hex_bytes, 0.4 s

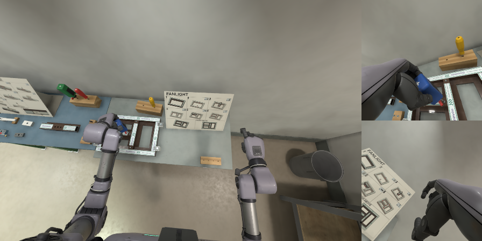R 310 648 162, 10 79 61, -8 -60 80, 31, tips 15 14 110, 24 78 111, 5 43 74, -11 40 66, -27 38 60. L -354 703 246, 2 100 1, 34 0 -94, 35, tips 20 -21 125, 23 -72 125, 5 -70 125, -12 -66 122, -32 -67 109. Base. Camera 944, 0 93 36, 100 0 0

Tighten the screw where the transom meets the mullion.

800800800800800800AD28008008008008008008008008008008008008008008007FC8038038018007A3C9C7EC7F68008008008008008077FB800800800800800800800800800
